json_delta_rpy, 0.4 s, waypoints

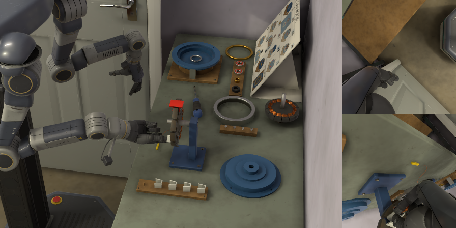R 467 -88 906, 100 7 -2, -6 71 -70, 0, tips 15 45 122, 16 58 126, 6 43 74, -10 40 65, -21 39 59. L 187 423 743, -71 19 -68, -69 1 72, 96, tips 15 12 123, 21 -106 124, 4 -106 125, -12 -107 122, -28 -104 102. Base. Camera 719 -1451 2082, -14 78 -61, 99 17 0

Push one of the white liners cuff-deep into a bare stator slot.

{"right": {"position": {"x": 19.0, "y": -3.2, "z": 2.2}, "rotation": {"roll": -0.6, "pitch": -0.4, "yaw": 0.1}, "grip": 0.10, "thumb": {"thumb_x": -0.4, "thumb_y": -16.1, "thumb_z": 4.4}, "index": {"index_x": -1.5, "index_y": 4.5, "index_z": 0.7}, "middle": {"middle_x": 0.0, "middle_y": 0.0, "middle_z": 0.2}, "ring": {"ring_x": -0.1, "ring_y": 0.1, "ring_z": 0.5}, "little": {"little_x": 0.3, "little_y": 0.0, "little_z": 0.5}}, "left": {"position": {"x": -0.6, "y": -0.4, "z": 0.4}, "rotation": {"roll": -0.4, "pitch": -0.5, "yaw": -0.4}}, "base": {"forward": 0.0, "left": -0.4, "turn_left": 0.0}}
